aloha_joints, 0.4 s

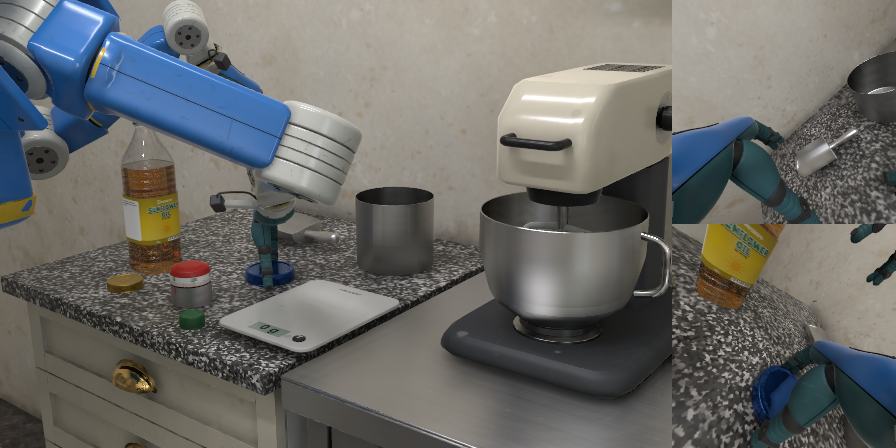R joints 39 58 -62 108 53 -42 17, 520 -133 14, 0 0 -100, 71 70 0, 93, tips 15 -7 124, 21 101 126, 4 103 125. L joints 49 9 -26 97 10 -104 41, 615 3 207, 0 0 -100, -100 0 0, 96, tips 15 12 123, 21 -106 124, 4 -106 125. Torso joints 731. Camera -417 -1071 466, 74 62 -27, 64 -77 -2
[0.848, 0.159, -0.462, 1.695, 0.171, -1.807, 0.711, 1.00, 0.015, 0.012, 0.123, 0.021, -0.106, 0.124, 0.004, -0.106, 0.125, 0.689, 1.011, -1.075, 1.889, 0.916, -0.737, 0.292, 0.97, 0.015, -0.007, 0.124, 0.021, 0.101, 0.126, 0.004, 0.103, 0.125, 0.731]

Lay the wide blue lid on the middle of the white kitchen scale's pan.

[0.849, 0.159, -0.462, 1.695, 0.171, -1.807, 0.711, 1.00, 0.015, 0.012, 0.123, 0.021, -0.106, 0.124, 0.004, -0.106, 0.125, 0.690, 1.011, -1.076, 1.888, 0.918, -0.738, 0.291, 0.82, 0.015, 0.002, 0.124, 0.021, 0.094, 0.125, 0.004, 0.094, 0.125, 0.731]
